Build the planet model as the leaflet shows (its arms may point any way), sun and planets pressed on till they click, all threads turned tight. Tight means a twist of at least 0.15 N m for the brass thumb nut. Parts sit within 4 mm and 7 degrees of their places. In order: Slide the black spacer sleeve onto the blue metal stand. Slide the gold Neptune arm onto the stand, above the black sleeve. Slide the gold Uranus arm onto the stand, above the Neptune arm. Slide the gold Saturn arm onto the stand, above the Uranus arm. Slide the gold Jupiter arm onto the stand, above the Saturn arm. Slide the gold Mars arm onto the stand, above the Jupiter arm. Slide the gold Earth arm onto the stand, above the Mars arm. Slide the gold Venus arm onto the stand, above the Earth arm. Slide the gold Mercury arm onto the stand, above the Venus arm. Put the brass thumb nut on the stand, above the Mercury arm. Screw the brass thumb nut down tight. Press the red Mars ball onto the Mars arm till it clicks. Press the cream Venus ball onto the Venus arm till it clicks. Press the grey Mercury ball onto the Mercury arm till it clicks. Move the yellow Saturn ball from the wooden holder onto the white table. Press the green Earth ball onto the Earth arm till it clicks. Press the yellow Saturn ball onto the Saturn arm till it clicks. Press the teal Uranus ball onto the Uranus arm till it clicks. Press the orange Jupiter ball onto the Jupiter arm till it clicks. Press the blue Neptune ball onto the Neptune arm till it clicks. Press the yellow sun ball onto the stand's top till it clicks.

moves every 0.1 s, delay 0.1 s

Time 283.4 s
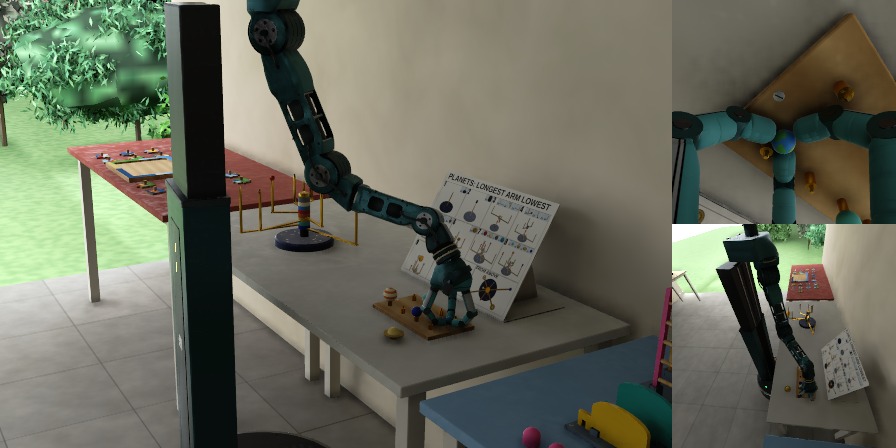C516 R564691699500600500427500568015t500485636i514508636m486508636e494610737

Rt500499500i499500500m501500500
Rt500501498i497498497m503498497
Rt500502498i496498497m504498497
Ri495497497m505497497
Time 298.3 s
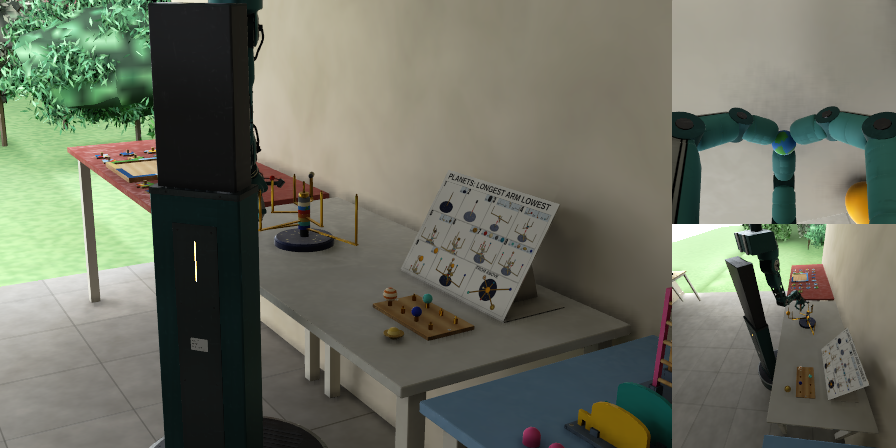C516 R435685894500600500463500407013t500486636i513507636m487508636e435612814

R500514500500500501500i497497498m503497498
R500510501i497497498m503497498
R500508500i497497498m503497498
R500508499i497497498m503497498
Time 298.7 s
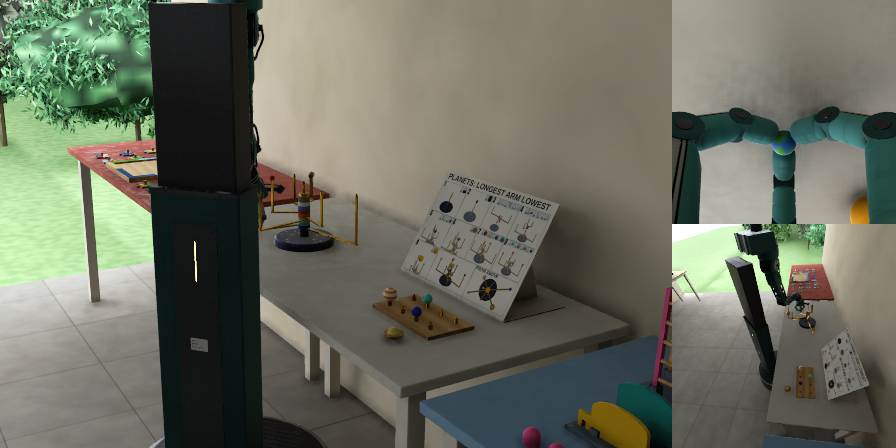C516 R435691894499600500463500407013t500486636i513507636m487508636e435611815

R500505499i497497498m503496498
R500502500i497497498m503496498
Ri497497498m503496498
R500500500i497497498m503496498
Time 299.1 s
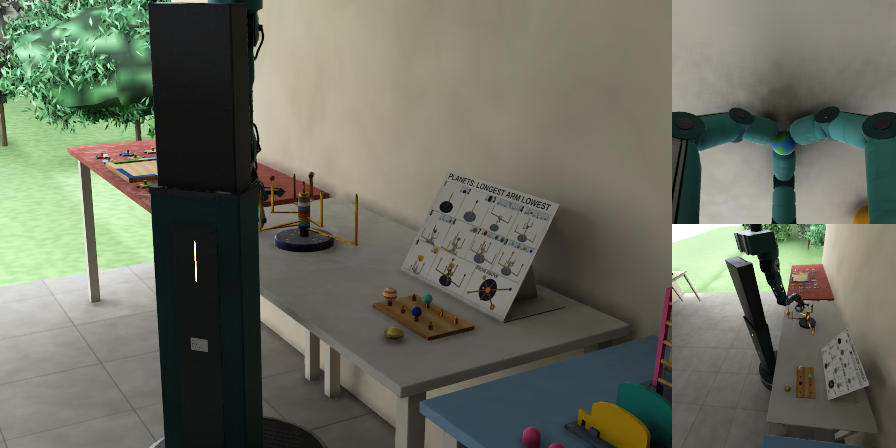C516 R435693893499600500463500407013t500486636i513507636m487508636e435611816

Ri498497498m502497498
Rt500501499i499499499m501499499
Rt500499500i501500500m499500500
hold
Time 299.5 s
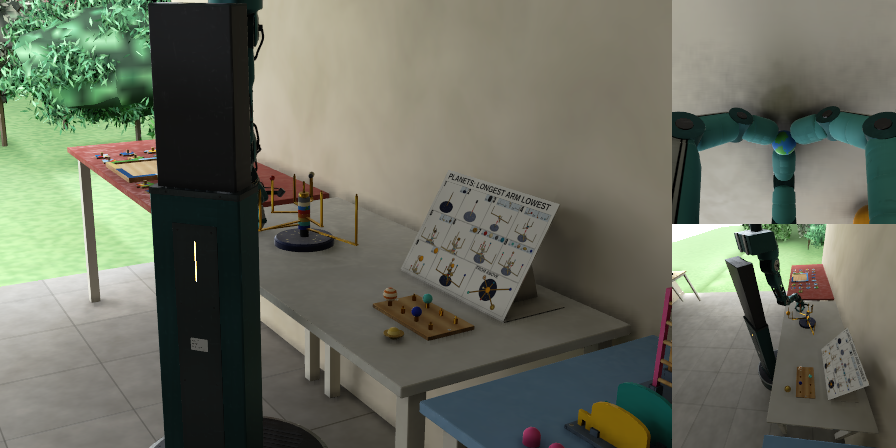C516 R435692893499600500463500407013t500486636i513508636m486508636e435611816

Rt500498500i502501500m498501500
Rt500497500i502501500m498501500
Rt500494500i505503500m495503500
Rt500491500i507504500m493504500
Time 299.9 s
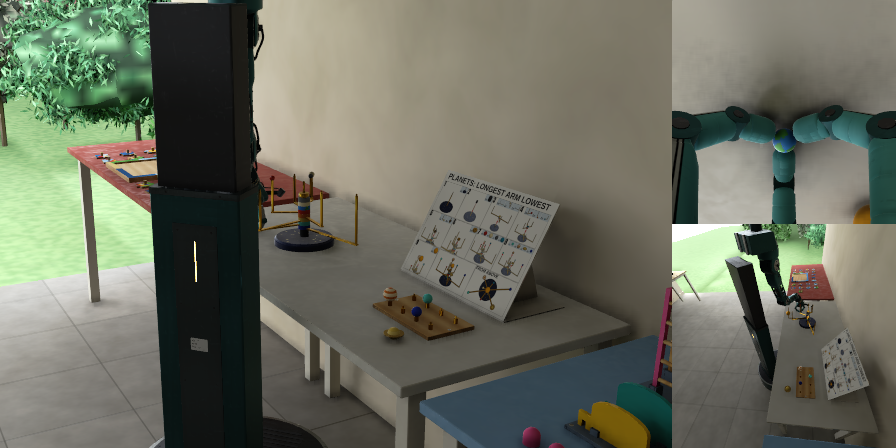C516 R435692893499600500463500407020t500482636i516509636m484509636e435611816

hold
hold
hold
hold
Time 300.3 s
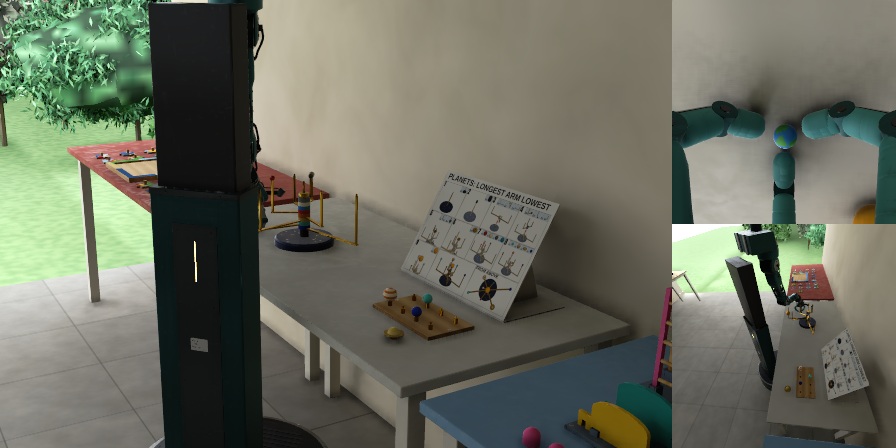C516 R435692893499600500463500407034t500474636i522512636m478513636e435611816

hold
R500497501
R500494501500500499500
R500488501
R500482500
R500478500
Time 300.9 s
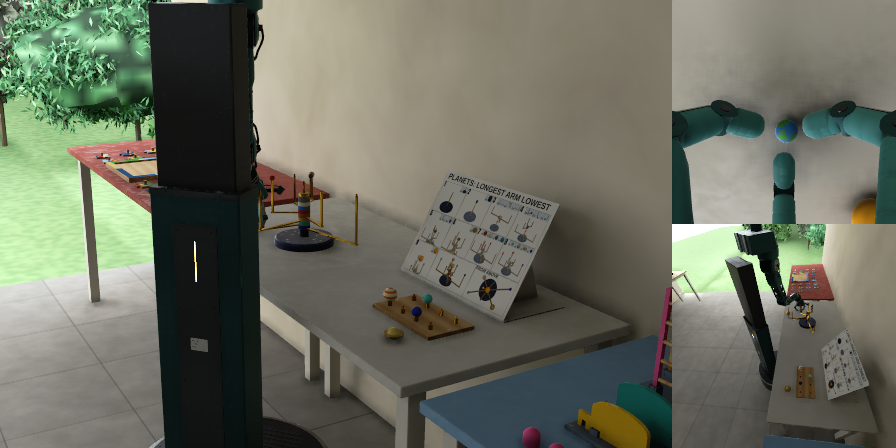C516 R435689894500600500463500407034t500474636i522512636m478513636e435612814

R500479500
R500487500
hold
hold
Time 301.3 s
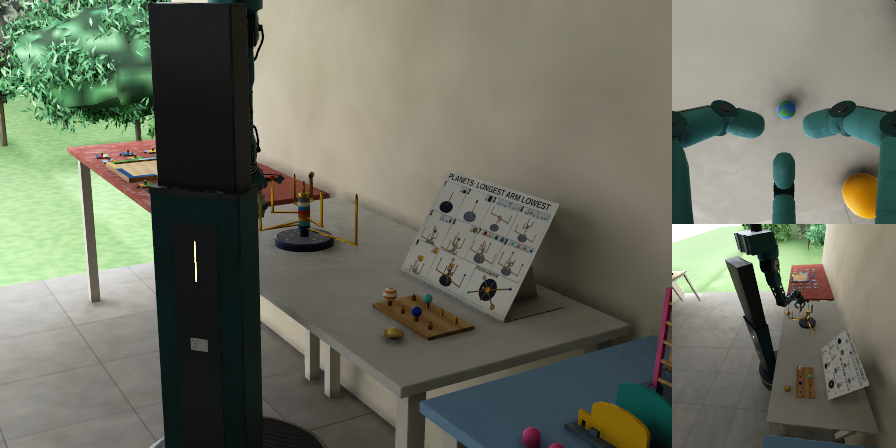C516 R435682894500600500463500407034t500474636i522512636m478513636e435612813

hold
hold
hold
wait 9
R501508499500499500500t500504500i497499500m503498500
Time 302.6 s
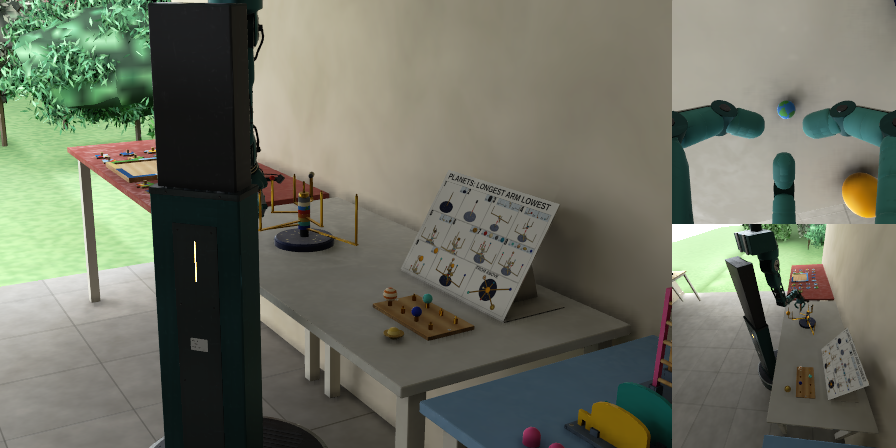C516 R435682894500600500463500407034t500474636i522512636m478513636e435612813

R503516498t500505498i495497497m505497497
R502520498t500502500i499499500m502499500
R501519499t500503498i495497497m505497497
R500516500t500508496i490494494m511494494
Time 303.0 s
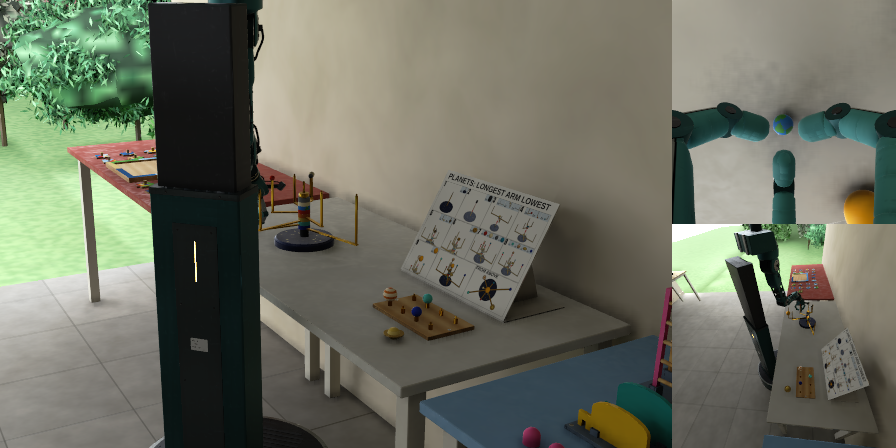C516 R435690893500600500464500407026t500478635i518511635m481511635e435612814

R500513500t500500501i499499500m501499500
R499507500i504502503m496502503
Rt500495504i507504505
hold
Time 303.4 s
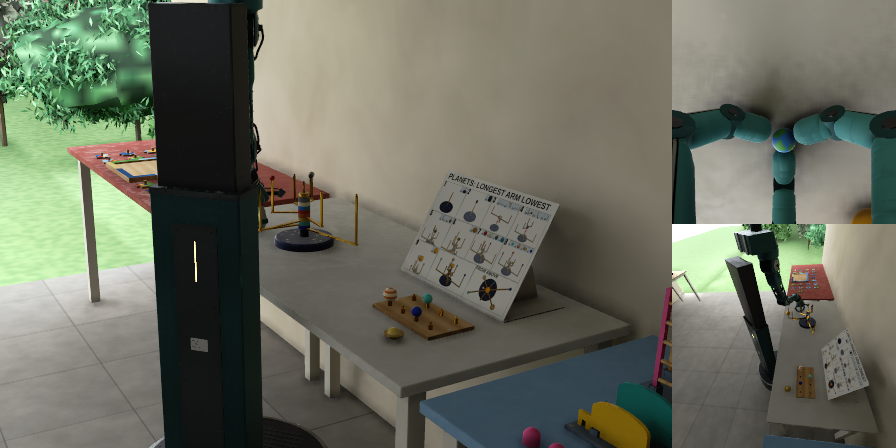C516 R435693893500600500464500407025t500479636i518510635m482510636e435611815

hold
hold
hold
R501501500
R501502500500501501500
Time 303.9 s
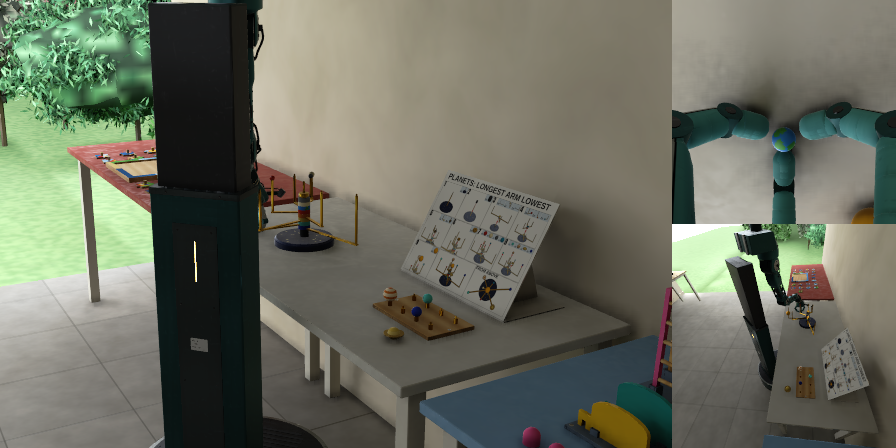C516 R435693893500600500464500407028t500478637i519511636m481511636e435611815

hold
R500502500
hold
Ri499500500
Rt500503500i498499500m502499500
Rt500505500i496498500m504498500
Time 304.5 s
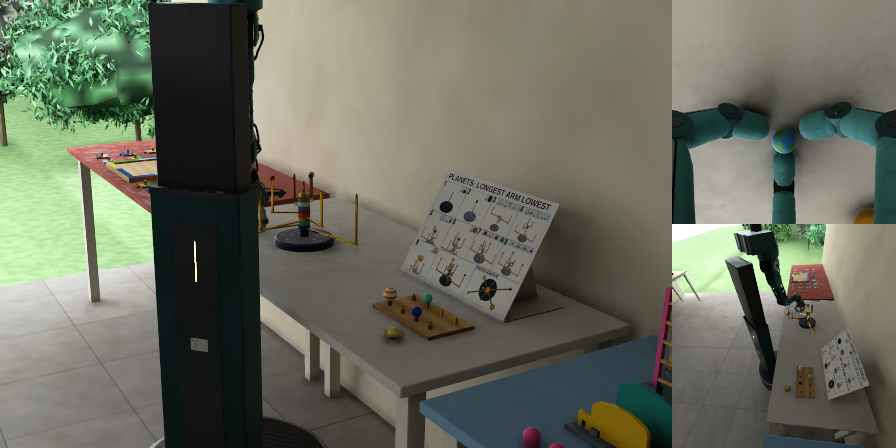C516 R435693893500600500463500407027t500479636i519511636m481511636e435611816

hold
Rt500504501i496498501m504498501
Rt500503501i496498501m504498501
Rt500503501i496498501m504498501
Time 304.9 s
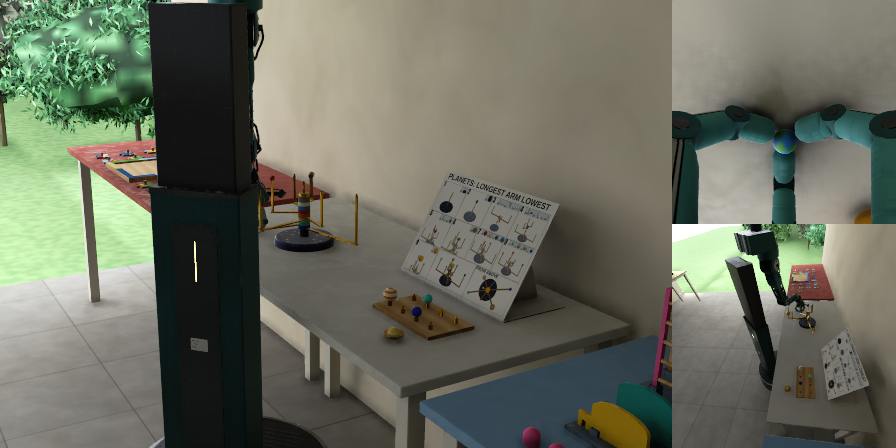C516 R435693893499600500463500407017t500484636i515509636m485509636e435611816

Rt500501500i500500501m501500500
Rt500500499i498499498m502499498
R500501500t500502497i496498496m504497496
R500493500t500502498
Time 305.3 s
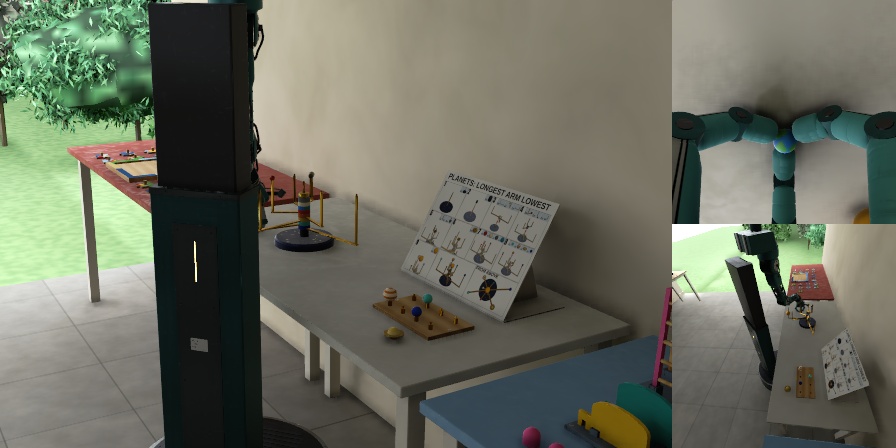C516 R435693893499600500463500407015t500485636i514508636m486508636e435611816

R500483500i496497498
R500472502
R499463505t500502499
R496458512
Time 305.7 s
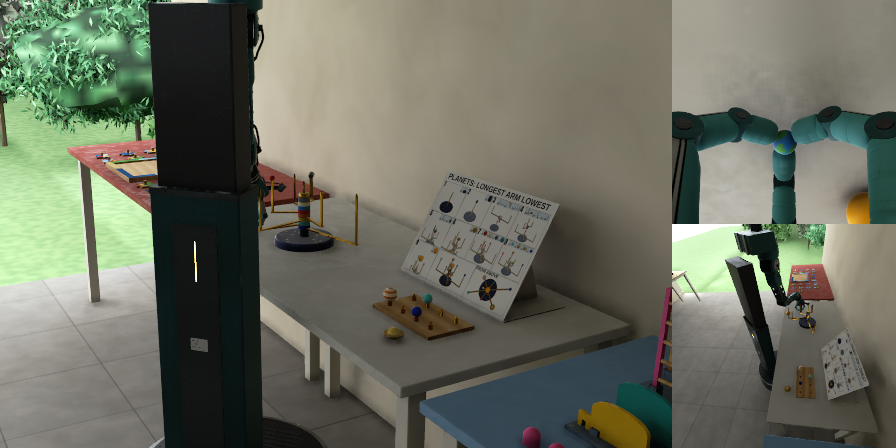C516 R435684894499600500463500407014t500486635i513508636m487508636e435612813

R493457519499499500500
R492456525499498500500
R491457526500498500500
R491458527500498500500
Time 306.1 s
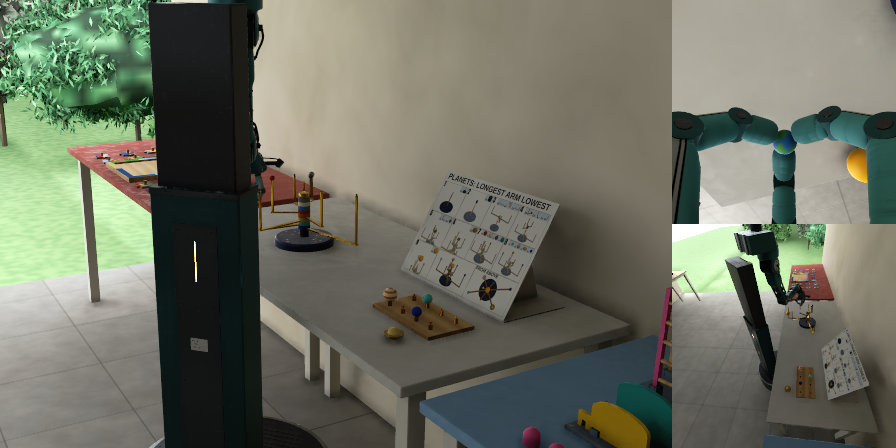C516 R433666902499600500464500407014t500486635i513508636m487508636e434609821

R491458526
R491457526499498500500
R491457526500498500500
R492458526500498500500
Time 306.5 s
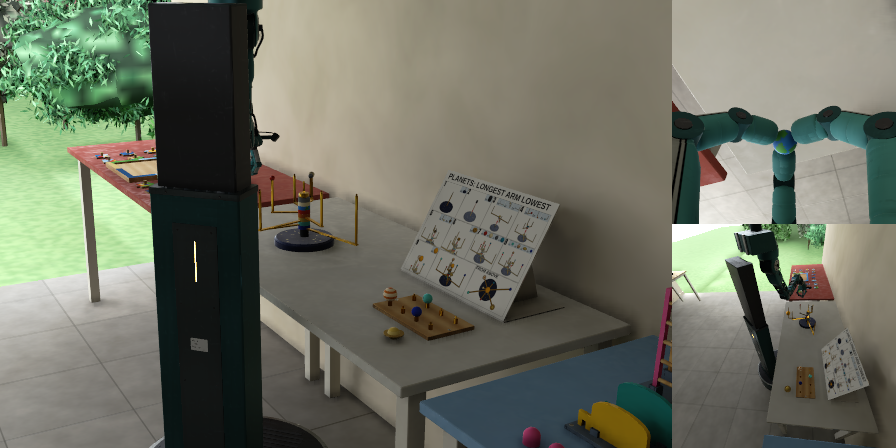C516 R429647914499600500467500406014t500486635i513508636m487508636e431601834

R492459526
R492463524500499500500
R492470522500499500500
R494486516
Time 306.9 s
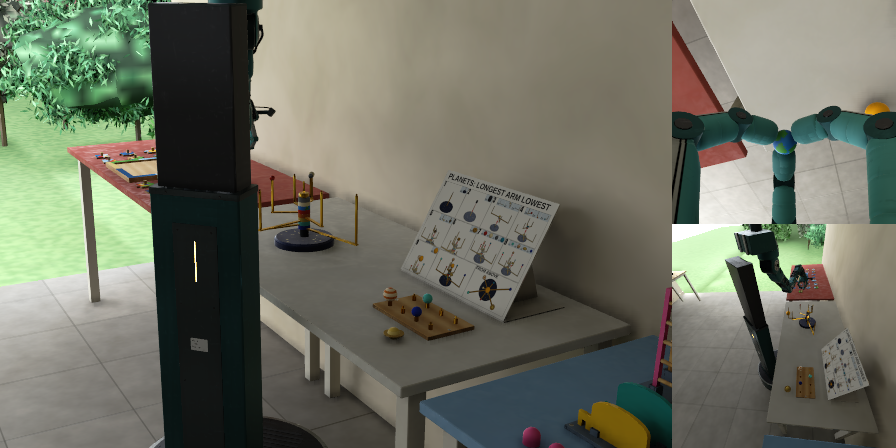C516 R426631924500600500469500405014t500486635i513508636m487508636e429591846

R497501510
R499505505
hold
hold
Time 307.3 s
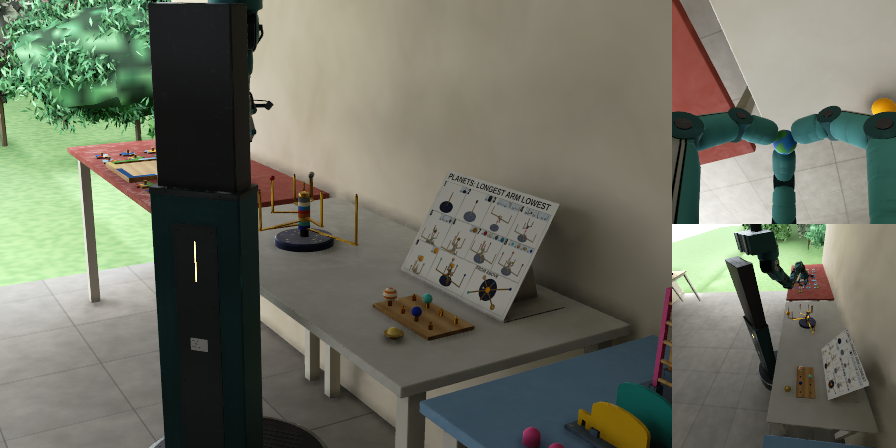C516 R424630928500600500469499405014t500486635i513508636m487508636e428589849

hold
B499500500
B493500500
B480500501
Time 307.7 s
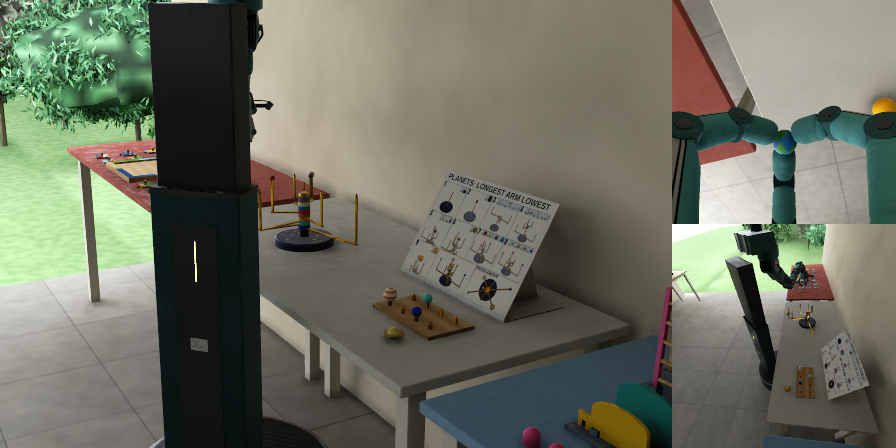C516 R425630928499600500469500405014t500486635i513508636m487508636e429589847

B465500505
B453499513
B445498514
B440498513
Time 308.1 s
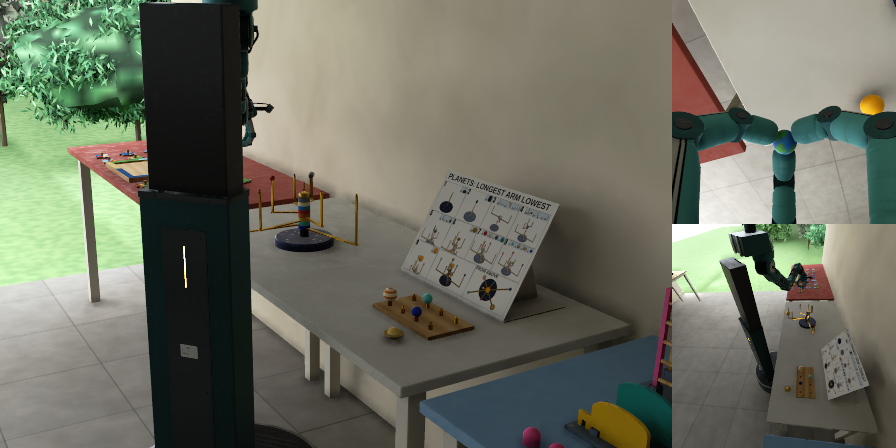C516 R422630913499600500467499406014t500486635i513508636m487508636e423589830

R499500499 B440497510
B445497508
B453497505
Ri496497497m504497498 B465497503
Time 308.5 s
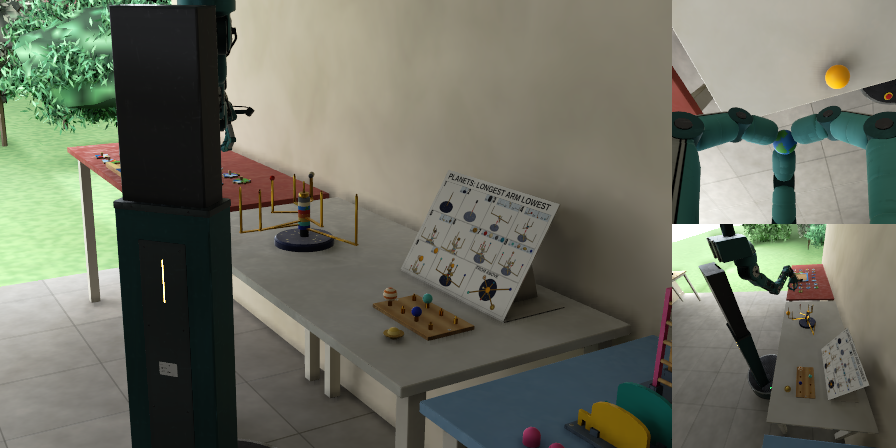C516 R410630889500600500469500405014t500486635i513508636m487508636e414589808

B479498501
B493498496
B502498484
B505497469
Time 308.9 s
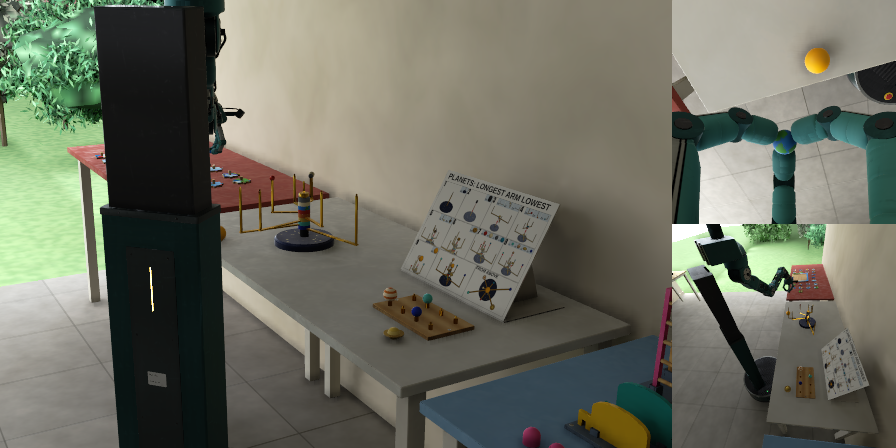C516 R407629882500600500469500405013t500486635i513508636m487508636e413589803

R503501502 B506497453
R503499499 B507497441
B508497434
B508497433
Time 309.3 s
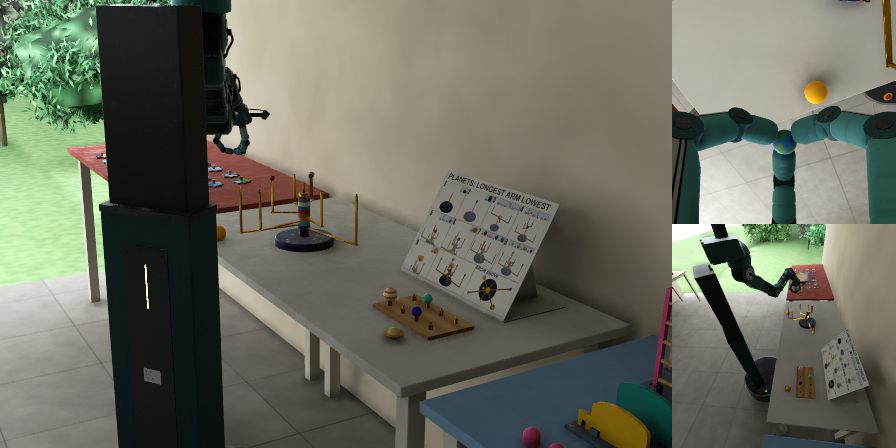C516 R433630884500600500455500411013t500486635i513508636m487508636e428589805

B508497436
B507497445
B505497457
B503497473
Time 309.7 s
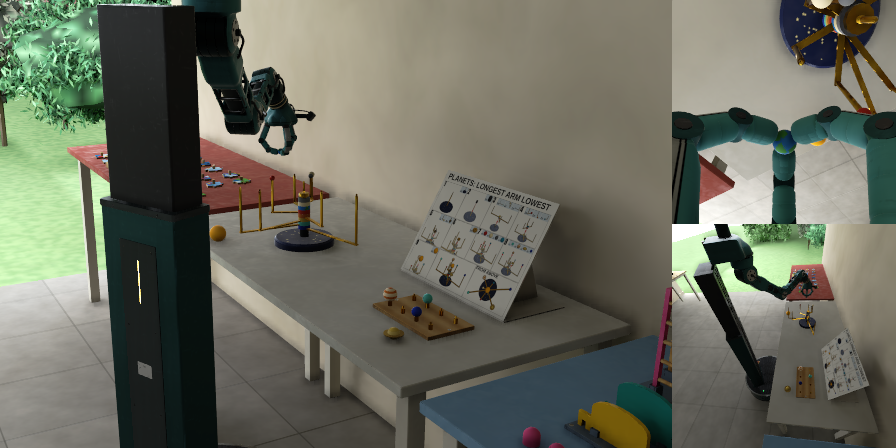C516 R462630882499600500441500419013t500486635i513508636m487508636e441589805

B501497487
R497499500
hold
hold
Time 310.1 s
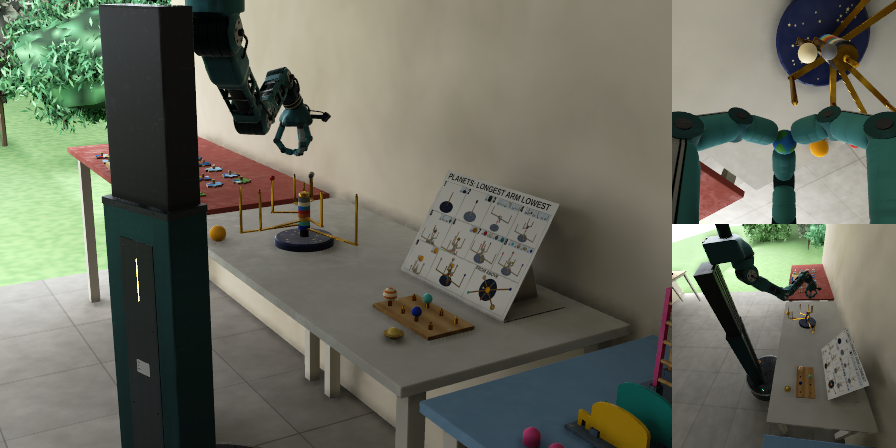C516 R469630880499600500437500422013t500486635i513508636m487508636e445589804

hold
hold
Rt500502500i496497498m504496498
Ri496497498m504496498
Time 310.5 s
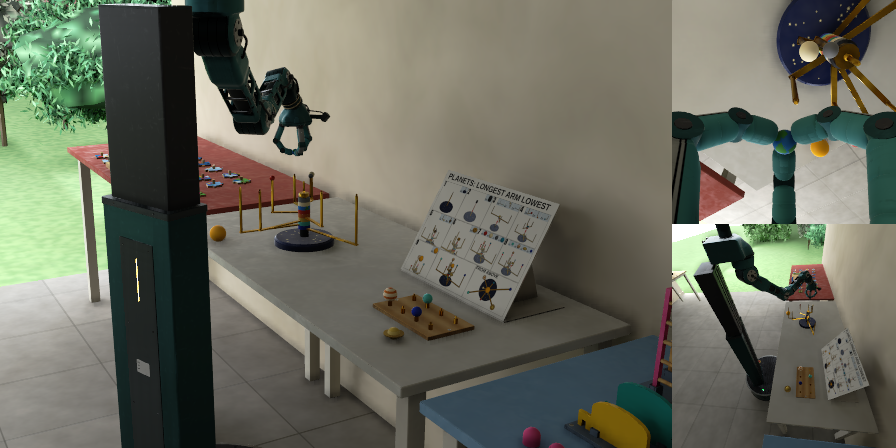C516 R470630880499600500437500422013t500486635i513508636m487508636e445589804

Ri496497497m504496497
Ri496497497m503496497
R500501499i496496497m503496497 B500500500
R499507496500501500500i496497497m503496497
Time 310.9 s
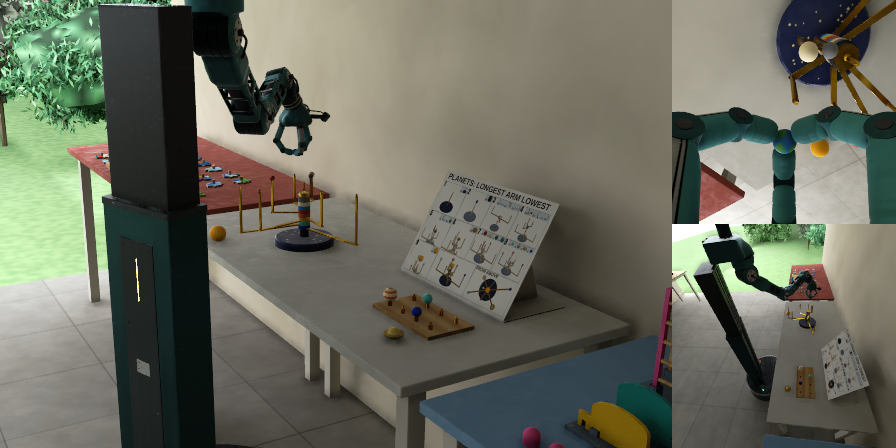C516 R470630880500600500437500423013t500485636i513508636m487508636e445589804

R499514492500502499500i496497498m503496497
R498517490500503499500i496497498m503496497
R497514491i497497498m503496497
R498509495500501500500i496497497m503496497
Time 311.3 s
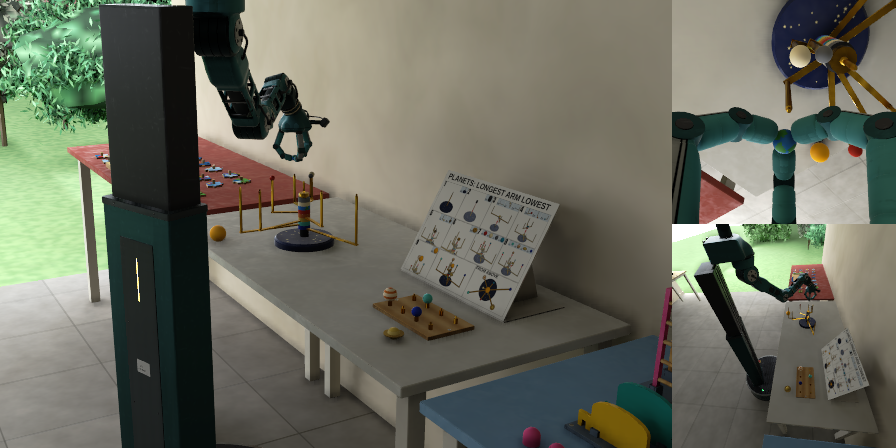C516 R469636877500600500434500425013t500485636i513508636m487508636e444593801

Ri496497497m503496497
Ri496497497m503496497
R500500500i497497497m503496497
R500501500i497497497m503496497
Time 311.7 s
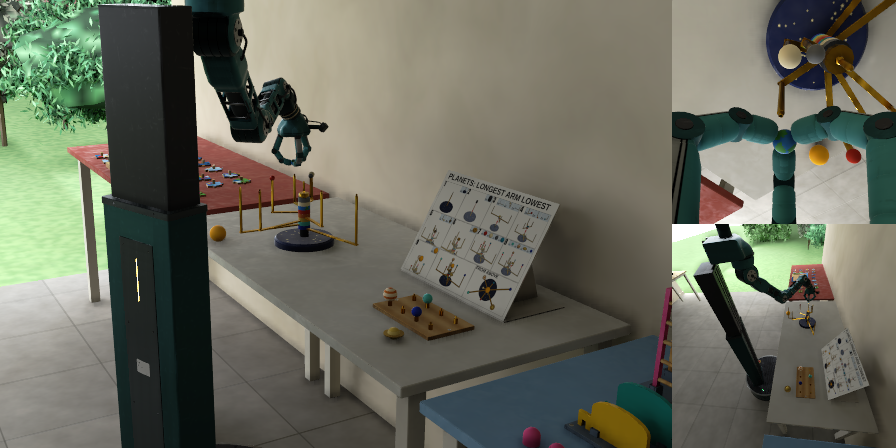C516 R469637876500600500434500425013t500485636i513508636m487508636e443593800

R500508501i497497498m503496498
R501514502499500501500i497497498m503496497
R501515502t500502498i497497498m503496497
R501512502i497497498m503496497
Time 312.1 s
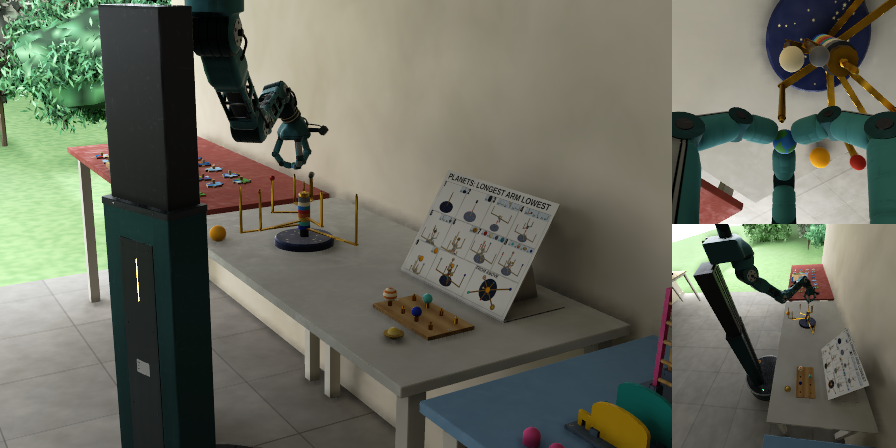C516 R469641877499600499434499425013t500486636i513508635m487508636e444593801

R500510500i497497498m503496497
R500508499t500502499i497497498m503496497
R499505499i497497498m503496497
Ri497497498m503496498
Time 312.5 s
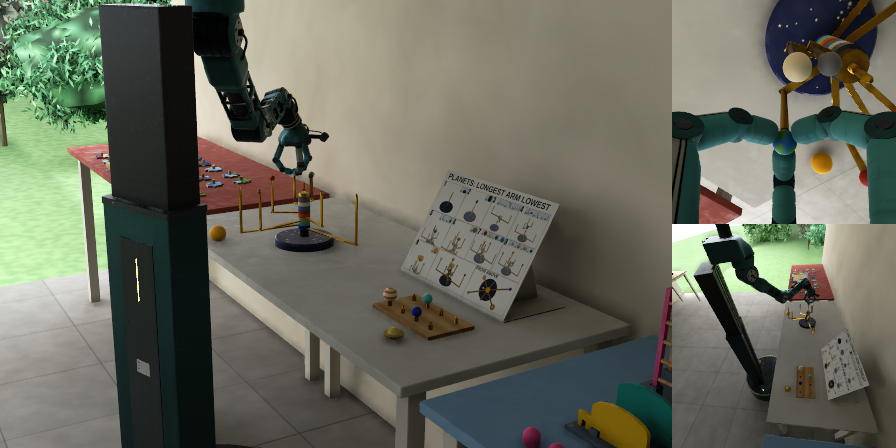C516 R469645877499600499434499425013t500486635i513508635m487507635e444593800

Ri497497499m503497499
R500503500500500500500i497497499m503497499
R500502500i497497498m503497498
R500499499i497497498m503497498
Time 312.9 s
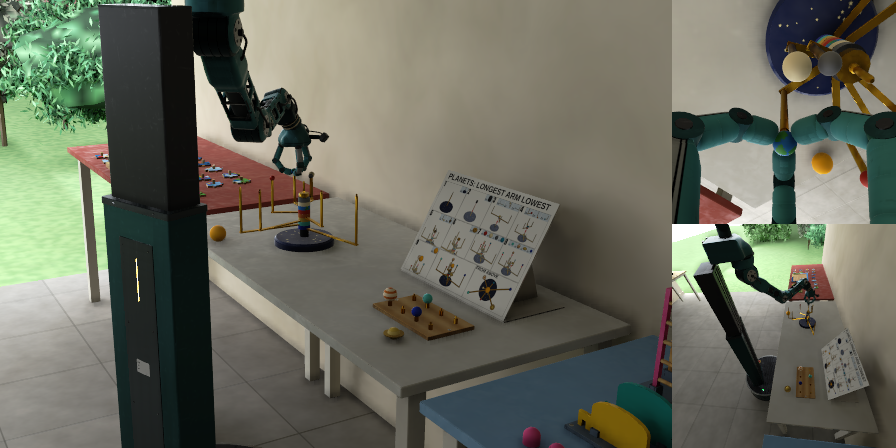C516 R469645877500600500434500425013t500486635i513508635m487507635e444593800

R500495499i497497498m503497498
R501490500i497497498m503497498
R500486501i497497498m503497498
R500487500i497497498m503497498
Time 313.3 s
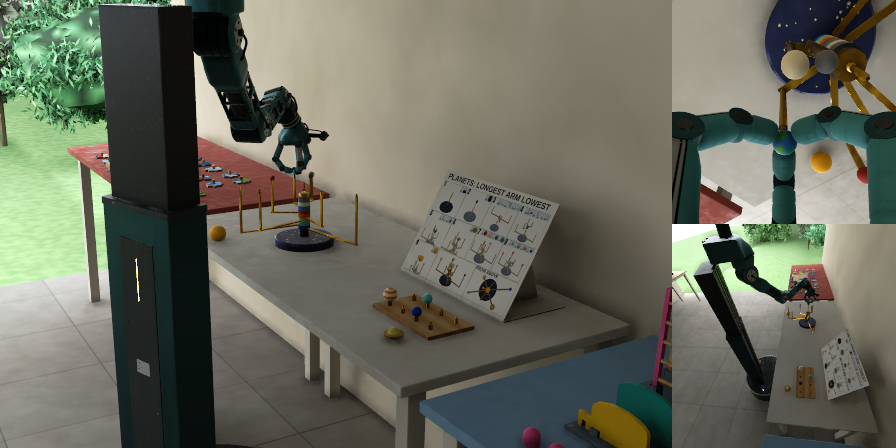C516 R469642877500600500434499425013t500486636i513508635m487507636e444593800

R500491500i497496498m503497498
Ri497496498m503497498
R500499500i497496498m503497498
Ri497496498m503497498
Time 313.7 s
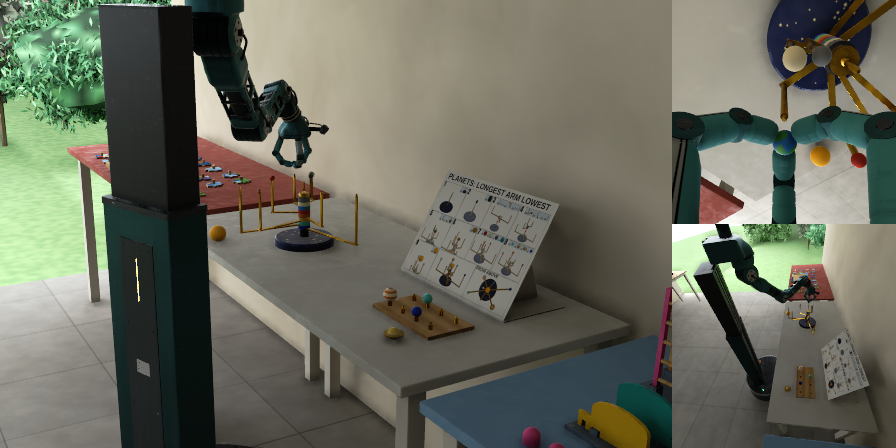C516 R469639877500600500434499425013t500486636i513508635m487507636e444593801

Ri497496498m503497498
R500499499i497496498m503497498
R501493495500502500500i497496498m503497498
R502488488500505499500t500502499i497496498m503497498
R504490476500509499500i497496498m503497498
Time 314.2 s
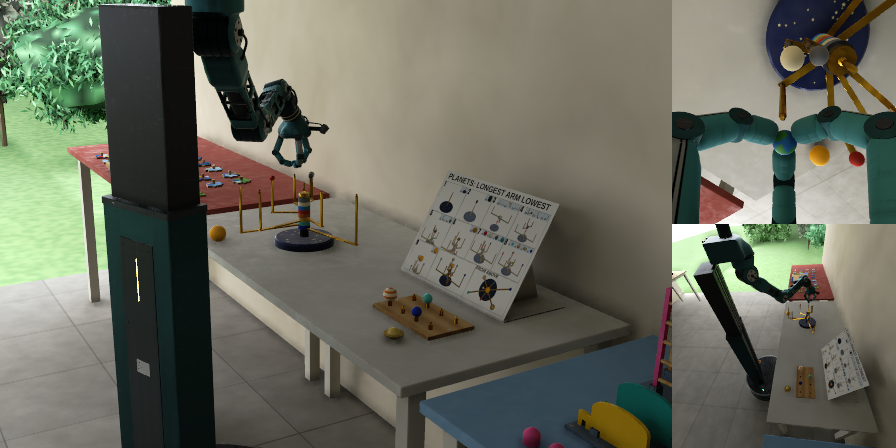C516 R469637876500600500432500426013t500486636i513508636m487507636e443594799

R506495464500513500500i497496498m503497498
R508502455500517500500i497496498m503497498
R508507450500520500500i497496498m503497498
R508510448499523500500i497496498m503497498
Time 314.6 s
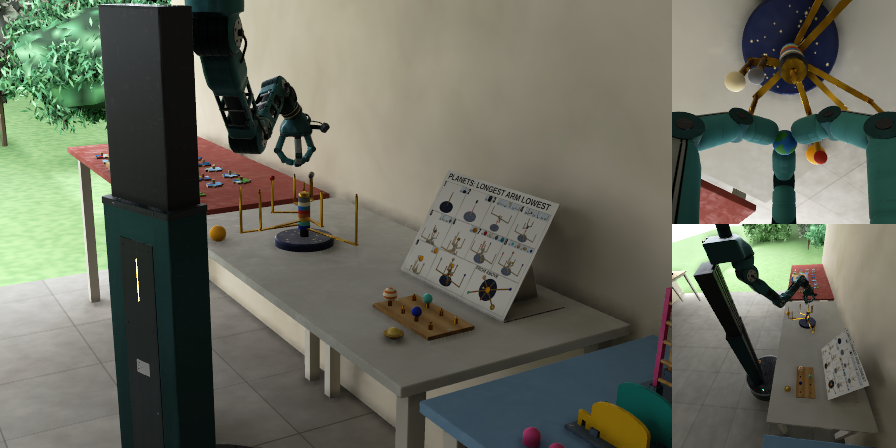C516 R471635863500600501421501439013t500486636i513508636m487507636e443600791

R509510448499525501500i497496498m503497498
R509510449499527500500i497496498m503497498
R509510449499528500500i497496498m503497498
R509510448499529500500i497496498m503497498
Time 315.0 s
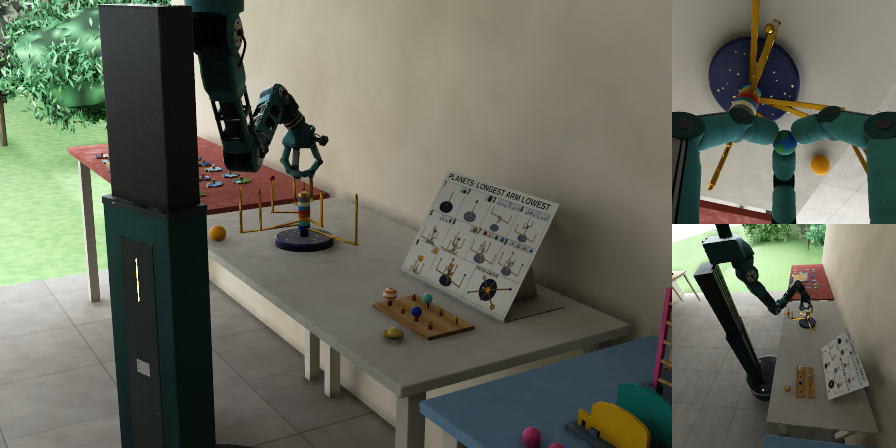C516 R474639840500600501404500471013t500486636i513508636m487507636e441609777

R509510448499530500500i497496498m502497498
R509510448499530500500i497496498m502497498
R509511449499530500500i497496498m502497498
R509517452499529500500i497496498m503497498
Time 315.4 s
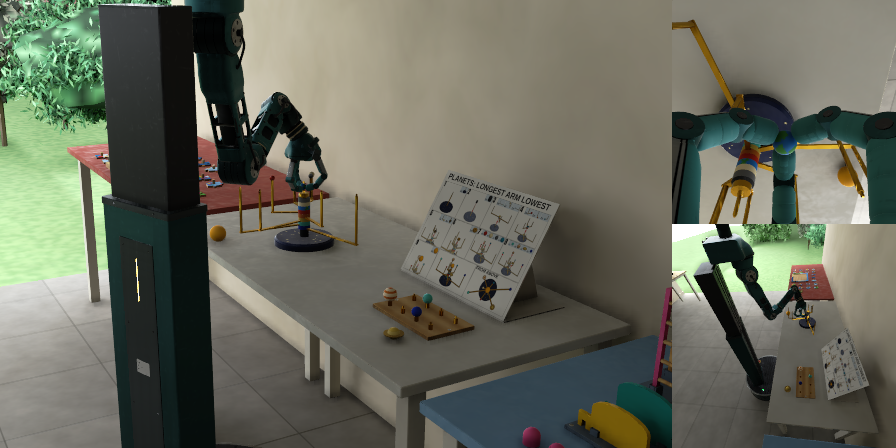C516 R478644815500600501402500519013t500486636i513508636m487507636e439614761

R508525457499528500500i497496498m503496498
R505536467499527500500i497496498m503497498
R503545478499526500500i497496498m502497498
R502551487499524500500i497496497m502497498
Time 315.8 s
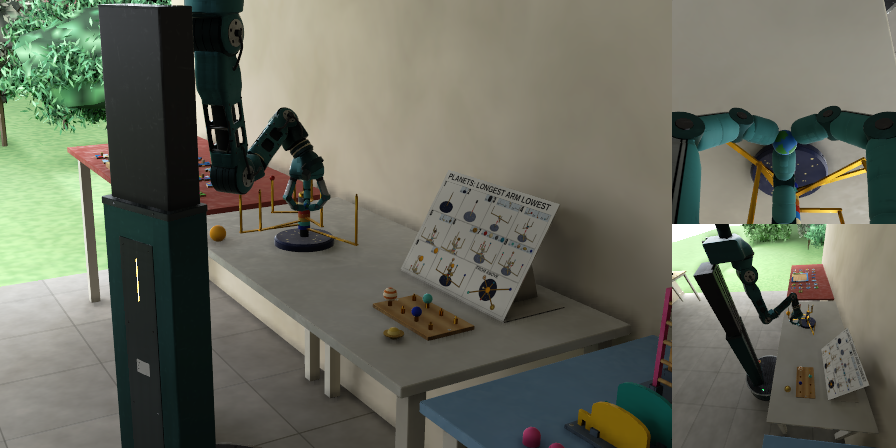C516 R480656799500600501418500557013t500486636i513508636m487507636e436616752

R502552492499522500500i497496497m502497498
R501547496500518500500i497496497m502497498
R501540498500514500500i497496498m503496498
R500531499500509500500i497496498m503496498
